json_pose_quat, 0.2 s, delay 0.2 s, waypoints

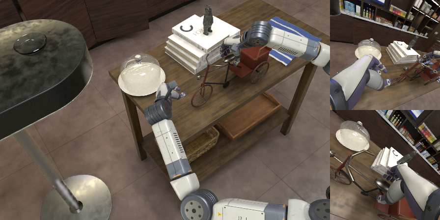R 749 -93 192, 7 0 -100, 100 0 7, 57, tips 15 9 125, 21 82 126, 4 81 125, -12 81 122, -27 83 109. L 723 191 198, 0 -82 -58, -100 0 0, 10, tips 15 -29 124, 15 -64 125, 6 -44 75, -10 -40 66, -21 -39 59. Base. Camera 68 659 1064, 55 -33 -77, -58 -81 -7
{"right": {"position": [0.749, -0.093, 0.192], "rotation": [0.024, 0.708, 0.705, 0.022], "gripper": 0.057, "thumb": [0.015, 0.009, 0.125], "index": [0.021, 0.082, 0.126], "middle": [0.004, 0.081, 0.125], "ring": [-0.012, 0.081, 0.122], "little": [-0.027, 0.083, 0.109]}, "left": {"position": [0.723, 0.191, 0.198], "rotation": [0.325, 0.627, -0.628, 0.327], "gripper": 0.010, "thumb": [0.015, -0.029, 0.124], "index": [0.015, -0.064, 0.125], "middle": [0.006, -0.044, 0.075], "ring": [-0.010, -0.040, 0.066], "little": [-0.021, -0.039, 0.059]}, "base": [0.000, 0.000, 0.000]}

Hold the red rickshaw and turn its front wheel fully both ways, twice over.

{"right": {"position": [0.749, -0.093, 0.174], "rotation": [0.020, 0.706, 0.708, 0.021], "gripper": 0.050, "thumb": [0.015, 0.011, 0.125], "index": [0.021, 0.077, 0.126], "middle": [0.004, 0.076, 0.125], "ring": [-0.012, 0.076, 0.122], "little": [-0.027, 0.080, 0.109]}, "left": {"position": [0.724, 0.192, 0.199], "rotation": [0.324, 0.629, -0.628, 0.325], "index": [0.015, -0.065, 0.125]}, "base": [0.000, 0.000, -0.001]}
